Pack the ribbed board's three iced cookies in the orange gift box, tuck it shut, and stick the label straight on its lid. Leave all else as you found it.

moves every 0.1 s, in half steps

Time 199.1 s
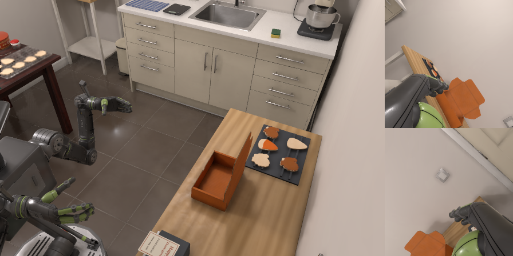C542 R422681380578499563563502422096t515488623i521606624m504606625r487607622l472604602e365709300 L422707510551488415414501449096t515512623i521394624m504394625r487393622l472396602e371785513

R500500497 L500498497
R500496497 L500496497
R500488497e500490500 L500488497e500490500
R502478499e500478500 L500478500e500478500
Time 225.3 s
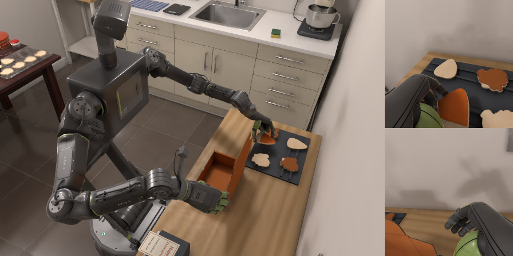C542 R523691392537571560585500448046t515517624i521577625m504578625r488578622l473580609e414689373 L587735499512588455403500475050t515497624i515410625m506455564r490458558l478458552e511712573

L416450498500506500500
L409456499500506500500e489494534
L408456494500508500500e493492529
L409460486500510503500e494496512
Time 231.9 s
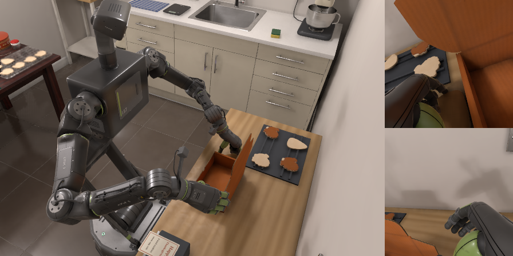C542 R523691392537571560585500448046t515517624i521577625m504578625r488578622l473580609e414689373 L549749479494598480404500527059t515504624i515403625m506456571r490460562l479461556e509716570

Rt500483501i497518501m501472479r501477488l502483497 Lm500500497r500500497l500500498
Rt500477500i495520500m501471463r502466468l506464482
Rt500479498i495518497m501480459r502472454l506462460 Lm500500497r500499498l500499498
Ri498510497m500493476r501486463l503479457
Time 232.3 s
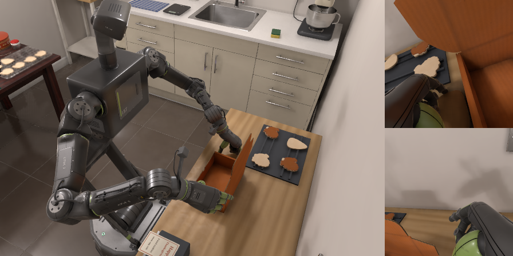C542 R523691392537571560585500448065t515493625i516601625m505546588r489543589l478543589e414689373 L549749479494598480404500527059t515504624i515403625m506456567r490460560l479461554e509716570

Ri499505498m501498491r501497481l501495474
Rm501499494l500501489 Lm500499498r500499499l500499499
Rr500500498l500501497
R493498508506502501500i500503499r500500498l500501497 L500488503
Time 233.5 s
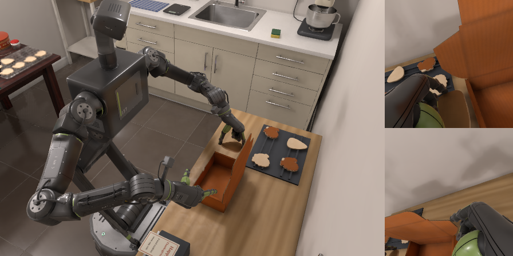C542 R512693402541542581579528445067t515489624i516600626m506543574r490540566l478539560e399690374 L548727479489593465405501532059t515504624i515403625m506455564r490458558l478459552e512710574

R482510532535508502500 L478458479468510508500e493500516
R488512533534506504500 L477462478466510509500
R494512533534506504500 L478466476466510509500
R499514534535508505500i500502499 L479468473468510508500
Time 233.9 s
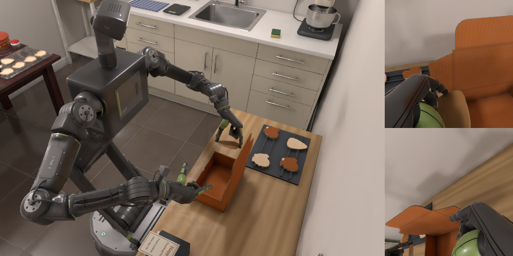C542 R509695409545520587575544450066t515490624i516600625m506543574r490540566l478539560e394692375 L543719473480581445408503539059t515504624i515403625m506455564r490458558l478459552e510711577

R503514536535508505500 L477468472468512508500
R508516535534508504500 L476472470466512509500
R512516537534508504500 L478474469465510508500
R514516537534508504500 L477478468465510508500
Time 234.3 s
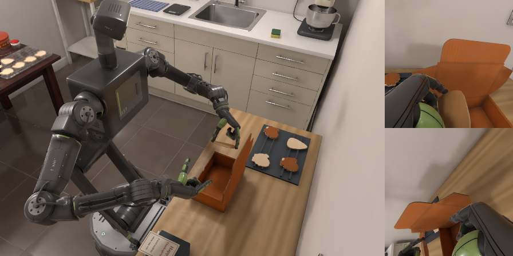C542 R511698417550499586570559460065t515491624i516598626m506543574r490540566l478539560e394698377 L538712465470563429411508545059t515504624i515403625m506455564r490458558l478459552e506715577

R516518539534508504500 L478480466468510508500
R516518539534508504500 L477480465466510509500
R516516536534508504500 L477482465466510509500
R516518539535508505500e517532517 L477482462468510508500
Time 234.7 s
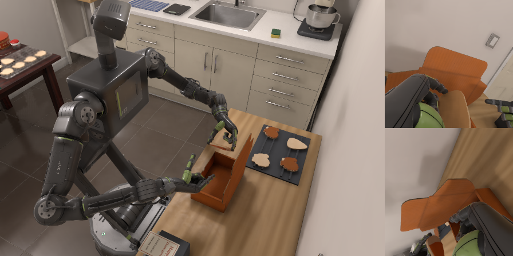C542 R515701425556478580566570473065t515491624i516598626m506543574r490540566l478539560e397706381 L533707457460541418414514549059t515504624i515403625m506455564r490458558l478459552e503721573

R516516539534508504500e518532519 L477484462468510508500
R515514534531506503500e516532520 L476482463466510509500
R513512528525506503500 L476482463466510509500
R508506519517504502500 L480484465469510507500
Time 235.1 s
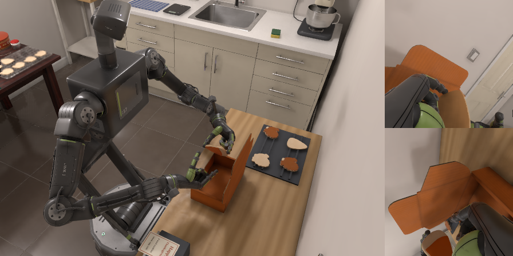C542 R519704431560462570563576487065t515491624i516598626m506543574r490540566l478539560e400712385 L528702448451517414417521551059t515504624i515403625m506455564r490458558l478459552e500726566

R500502510 L483488473475506504500
L489490483484504503500
L493494495494502502500
hold
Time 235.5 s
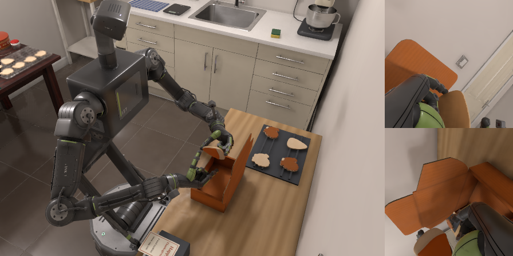C542 R520705432561460568563577489065t515491624i516598626m506543574r490540566l478539560e401713386 L525700443448505415418525551059t515504624i515403625m506455564r490458558l478459552e497730560

hold
hold
L498498501
hold
L497498500t499492501r499499499
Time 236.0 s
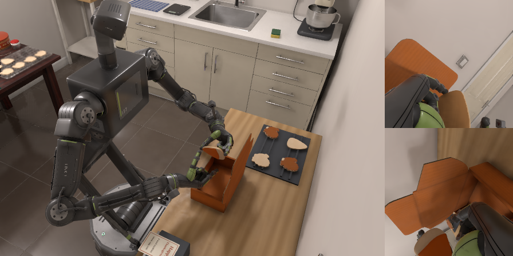C542 R520705432561460569563577489065t515491624i516598626m506543574r490540566l478539560e401713386 L525700443448505415418525551059t515504624i515403625m506455564r490458558l478459552e497730560

hold
hold
hold
R507492512
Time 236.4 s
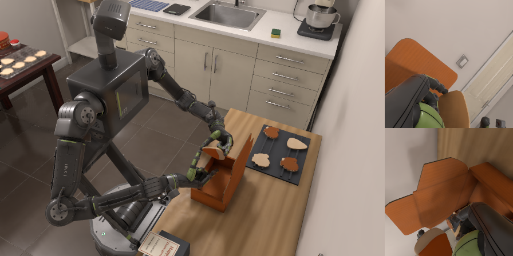C542 R520705433561460569563577489065t515490624i516598626m506543574r490540566l478539560e401713386 L525700443448505415418525551059t514503624i515403625m506455564r490458557l478459552e497730560

R518486522
R523484528
R523484528t500507500i500499499
R521484527
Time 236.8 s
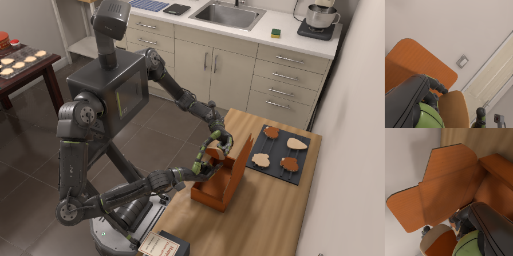C542 R524702437561460569563577489063t515492624i516597626m506543574r490540566l478539560e407716388 L525700443448505415418525551059t514503624i515403625m506455564r490458557l478459552e497730560

R516486523t500506500
R508490514t500506500
Rt500507500
Rt500506500
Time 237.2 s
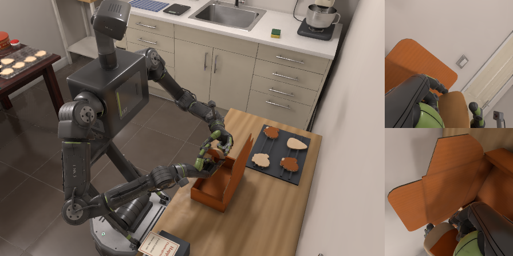C542 R527700440561460569563577489050t515503624i516593627m506543574r490540566l478539560e410719391 L525700443448505415418525551059t514503624i515403625m506455564r490458557l478459552e497730560

Rt500506500i500509498 Lt501492501
Rt500506500
Rt500506500
Rt500503501i499500500
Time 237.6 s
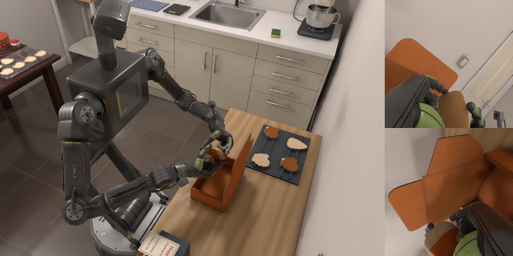C542 R527700440561460569563577489049t515507624i516601625m506543574r490540566l478539560e410719391 L525701443448505415418525551059t514503624i515403625m506455564r490458557l478459552e497730560

Rt500506500i500494501m500500497r500501498l501500498
Rt500506500r500500497l501500497
Rt500506500i500496501m500500497r500500497
Rt500507500i500497501m500500497r500500497l500500497
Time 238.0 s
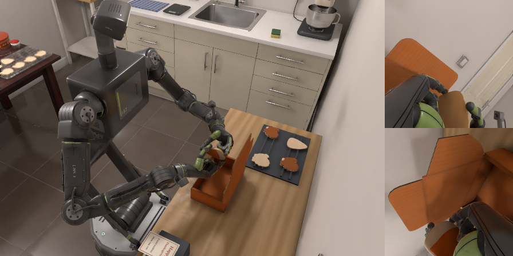C542 R527700440561460569563577489046t515509624i515596627m506543571r490540563l479539557e410719391 L525701443448505415418525551059t514503624i515403625m506455564r490458557l478459552e497730560

Rm500500497r500500497
Rm500500497r500500497l500501498
Rm500500497l500501498 Lt503493501
Rr500501498
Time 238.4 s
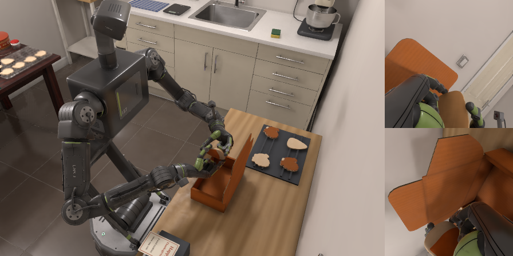C542 R527700440561460569563577489045t516509625i515595627m506544567r490540560l479540554e410719391 L525701443448505415418525551059t514503624i514403625m506455564r490458557l478459552e497730560

Rm500501498l500501499
hold
Rr500501499
R498498501
R497496503 Lt501495501i500506501
Lt500499500i500502500
Lt500501500i500499500
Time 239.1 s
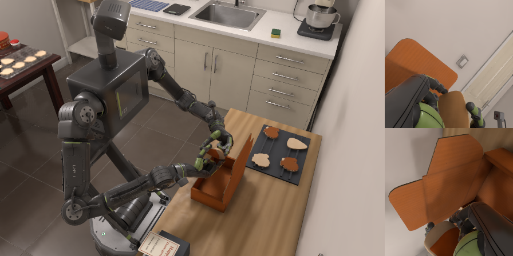C542 R526700440561460569563577489045t516509625i515595627m506545566r490542558l478541553e410719391 L525700443448505415418525551060t514504624i514402625m506455564r490458557l478459552e497730560

Lt500503500i500496500
Lt501505500i501495500m500500501
Rt499505500 Lt501507499i501493499m500501505r500500503l500501502
Li501496499m500501507r500500504l501503503
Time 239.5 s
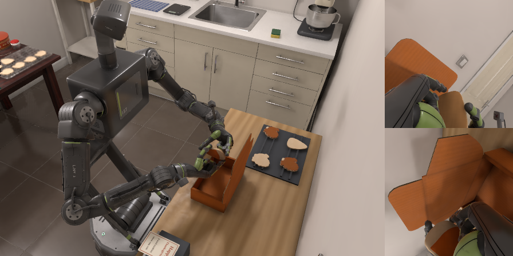C542 R526700440561460569563577489044t515511625i515596627m506545566r490542558l478541553e410719391 L525700443448505415418525551068t515509624i515397624m506455565r490458557l478459552e497730560

Lm500501507r500501504l500501505
Lr500500503l500500504
Lm500500503r500500502
Rt501504500i500495501 Lr500500502l501500502
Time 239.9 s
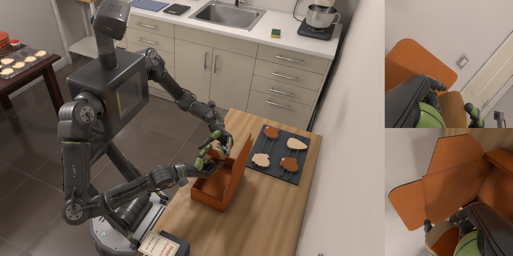C542 R526700440561460569563577489044t514511625i515596627m506545566r490542558l478541553e410719391 L525700443448505415418525551073t515513623i515394624m506457574r490458563l478461558e497730560

hold
Lr500500502
Lr500501501l500500501
L499498506r500501501
L508496519
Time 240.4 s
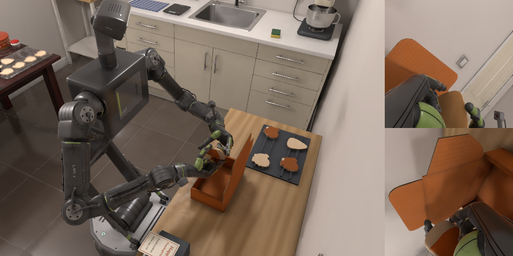C542 R526700440561460569563577489044t515511625i515596627m506545566r490542558l478541553e410719391 L525700444448505415418525551073t515513623i515394624m506457574r490459565l478461559e497730561

L518496535r500501501
L531498555503498500500
R500498503498500501500 L541500570507494499500t500498501i500502501
R501502502490498503500 L544502577513488500500t500499500i500501500e512466572
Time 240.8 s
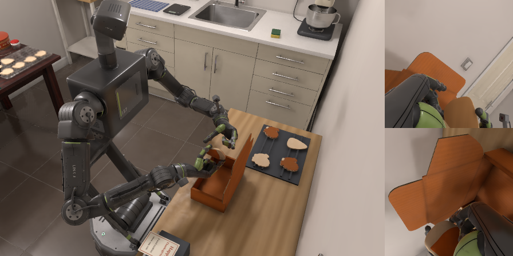C542 R526700440561460569563577489044t515511625i515596627m506545566r490542558l478541553e410719391 L531701452449506414417524551073t515513623i515394624m506457574r490460566l478461559e496728568

R503504503480494503500 L547508580520482502500t500499500i500501500e518450586
R503508503471492505500 L550510581525480503500e515442586
R504510505467492506500 L548510579527478502500t500499500i500501500e509440578
R505510503465490505500 L549510576527478502500
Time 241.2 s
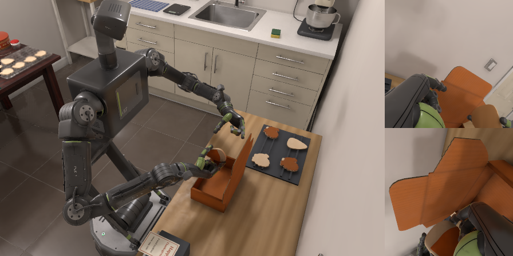C542 R528703441559478578561576476044t515511625i515596627m506545566r490542558l478541553e414715387 L544704472463522410410514540070t515511623i515396624m506457574r490460566l478461559e499716587

R505510503464490506500 L550514575528478503500t500499501i500501501
R505510503464490506500 L553516573528478503500
R505510503464490506500 L555516571527478502500
R504510505464492506500t502504500 L555520569527478502500
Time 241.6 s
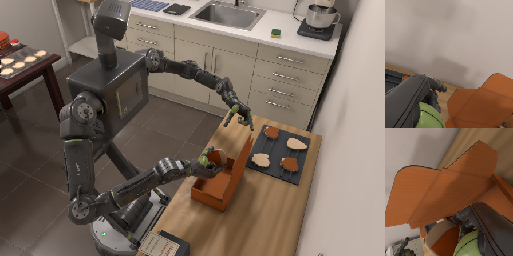C542 R529706442553500585560571463044t515511625i515596627m506545566r490542558l478541553e420710385 L555708486476539411404506528069t515510624i515396624m506457574r490460566l478461559e499705598

R505508506464492506500 L557522565527478502500
R505508506464490506500 L560520562527478502500
R505510506465490505500 L562522561528478503500
R505510506465492505500 L562524561528476503500
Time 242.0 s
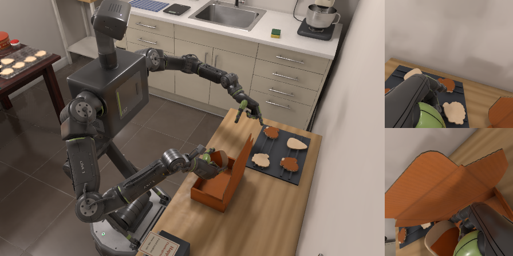C542 R530710443547525584560561448044t516511625i515596627m506545566r490542558l478541553e427705384 L569714501490556418401500513068t515510624i515397625m506457574r490460566l478461559e500699601

R505510506464492506500 L560524559527476502500
R505510506465490508500 L562524558528478500500
R503510507465490508500e540474501 L562524558528478500500
R505510506464492506500t499504499 L562524558527478502500
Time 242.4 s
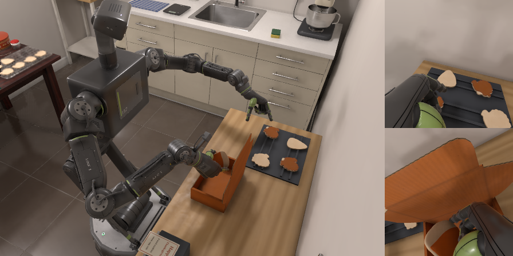C542 R532714445539553576562546436044t516511625i515596627m506545566r490542558l478541553e435701385 L586722516503574433400498493068t515510624i515397625m506457574r490460566l478461559e504697599

R503510507465492505500 L561524556527478502500
R502510506464490506500 L559524555527478502500
R501512504464490506500 L553520550524480501500
R501512504465490505500 L539514536518484501500
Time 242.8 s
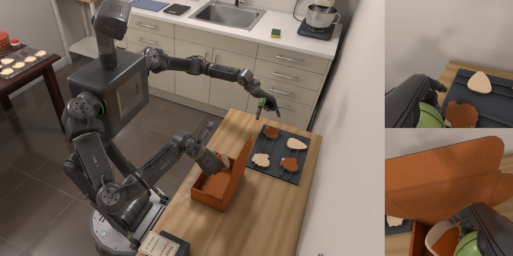C542 R533718445531573561565530430044t515510624i515596627m506545566r490542558l478541553e444697387 L600728529511585449403499477068t515510624i515397625m506457574r490460566l478461559e508698594

R499514506465492505500 L523508522513490500500
R498514504464492506500 L509502511
R498514504464490506500
R498514504464490506500e535478518 L497496500500498500500
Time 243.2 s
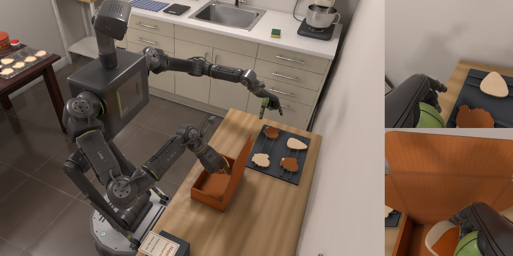C542 R533722446524588540569514429044t515510624i515596627m506545566r490542558l478541553e451694390 L603729533513588455404500473068t515510624i515397625m506457574r490460566l478461559e510698592

R498514504467492506500
R498512504473494504500
R497510503478494505500
R498504501488496502500
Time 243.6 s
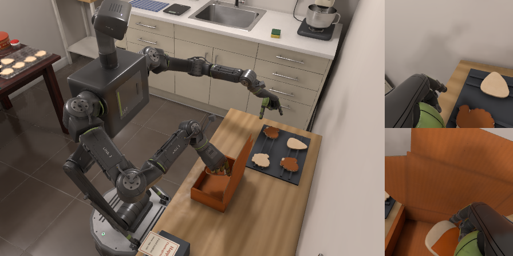C542 R533726446519596521572501431044t515510624i515596627m506545566r490542558l478541553e457690394 L604729533513588455404500472068t515510624i515397625m506457574r490460566l478461559e510698592

R497498500
R497498500500500500500
hold
hold
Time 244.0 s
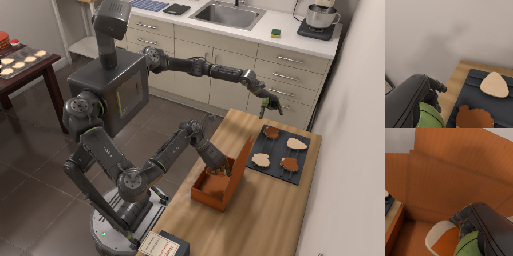C542 R533726446519596520572500431044t515510624i515596627m506545566r490542558l478541553e457690394 L603729533513588455404500472068t515510624i515397625m506457574r490460566l478461559e510698592

R500514497500502500500t501505500 L498510491500496500500
R503534495 L501526482500490500500
R508552491500504500500m500500499r499501499l500500499 L502542473500486500500
R510562490e496522508 L503548469502484499500
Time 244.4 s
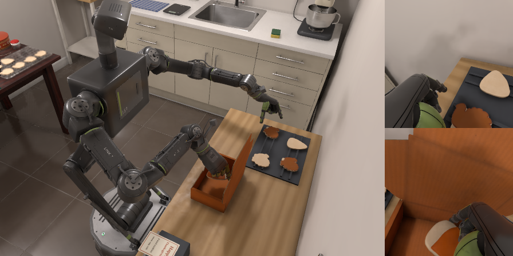C542 R534733445519596519571500430044t515511624i515596627m506545565r490542558l478541553e456694395 L604735529516588456406500466068t515510624i515397625m506457574r490460566l478461559e511701588

R507560492502504499500 L503548472502486499500
R503548495 L504540476500492500500t500493501i500506501
R499538498 L503532482500496500500
R497528500t500504500i499497500 L503524488t500494500i500506500
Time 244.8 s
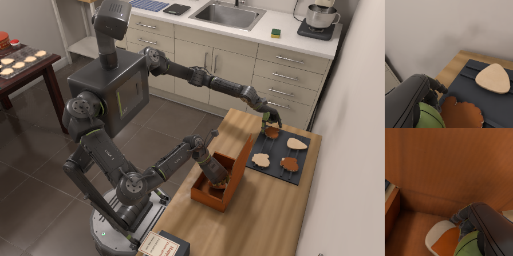C542 R536745444519596520570501429044t515511624i515596627m506544565r490542558l478541552e455699397 L606745524519588457409500459060t515504625i515402626m506457574r490460566l478461559e511707581

R497516500t500501500i500499500 L501512492t500496500i500504500
Rt500499500i500501500 Lt500496500i500504500
R497498500t500497500i501503500 Lt500495500i500505500
Rt500496500i500503499 Lt499500500i500502500
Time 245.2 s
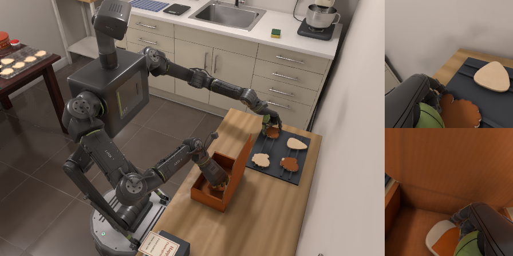C542 R536747444519596520570500428047t515509624i515598626m506544565r490542558l478541552e455700397 L606747523519588457409500459054t515500624i515406625m506457574r490460566l478461559e511708580

Rt500493500m500500502r500499501l500500501 Lt500497501i500504501m500500499r500500499
Rt500489500m500499505r500500503 Lt500493501i500507501m500500497r500500497l501500497
Ri500503499l500500502
Rt500494500r500500502 Lm500500497r500500497
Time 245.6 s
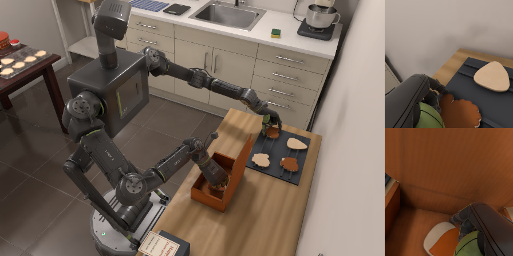C542 R536747444519596520570500428054t515500624i515596627m506544568r490542559l478541553e455700397 L606747523519588457409500459053t515500625i515407626m506456572r490460564l479461558e511708580

Rr500499502l500500502 Li500507501m500500497r500500497l501500498
Lm500500497l500500498
Lm500500497r500500497l500500498
R497494500l501499500 Lm500500497l500499498
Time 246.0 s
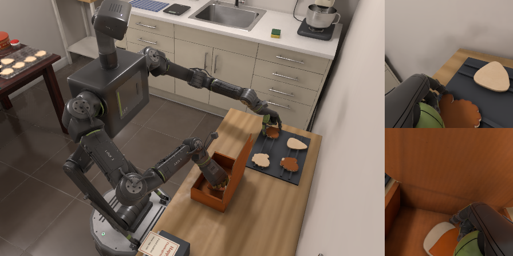C542 R536747444519596520570500428058t515497624i515596627m506543570r490541562l478541555e455700397 L606747523519588457409500459053t515499625i515407626m506456568r490460560l479461554e511708580

R497480500l501499500
R497462500i500503499m500500501r500500501l501499501 Lm500499498r500499498l500499498
R494440499i500501499m500500503r500500502l500500502e511474494
R493426501i500502499m500500504r500499503e512464490
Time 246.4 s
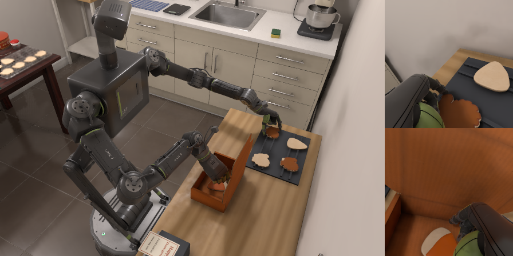C542 R536739444520596520570500428057t515496624i515594627m506543571r490541563l478540556e456697396 L606747523519588457409500459053t515499625i515407626m506456565r490459558l478459553e511708580

R491422495r500500502l500500502e507464487 Lm500500499r500498499l500499500
R484420487503498497500i500504498r500500502e497464480
R475420472508496494500i500504498m500500501r500500501
R464422455511494491500i500504498l501500501
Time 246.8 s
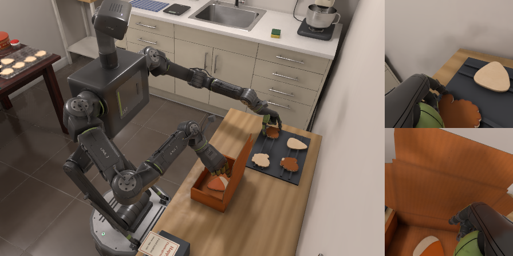C542 R532720440522595523571501430056t515496624i515593627m506543574r490541566l478540558e454689391 L606747523519588457409500459053t515499625i515407626m506456564r490458557l478458552e511708580

R455424444514492489500i500505498
R451426439516490487500i500505498
R450428435516490487500l500499501
R455432434516492487500i500504498e404470451
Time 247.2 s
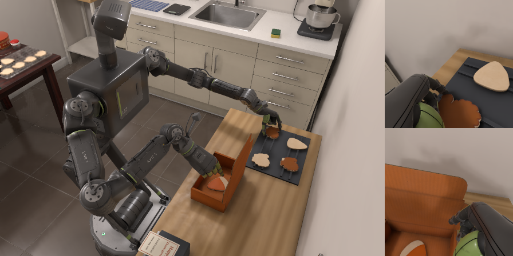C542 R522704427529589535576501435057t515496624i515593627m506543574r490540566l479539559e436684378 L606747523519588457409500459053t515499625i515407626m506456564r490458557l478458552e511708580

R463436425517492486500i500504498e397470457
R474444416519490485500i500504498
R487458408519490485500i500504498
R499468400517490486500i500504498 L497498500
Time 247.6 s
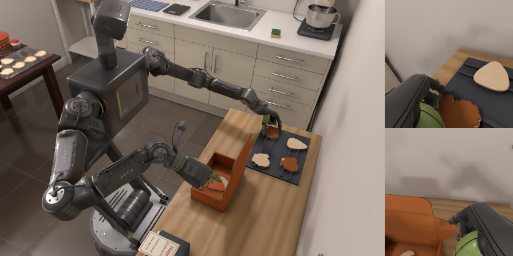C542 R518693408535580549581501441056t515496624i515593627m506543574r490540566l478539560e414678371 L606747523519588457409500459053t515499625i515407626m506456564r490458557l478458552e511708580

R512482403517490486500i500504498
R519492413516492487500i500505498
R519500434511494491500i500505498
R511500460505496493500
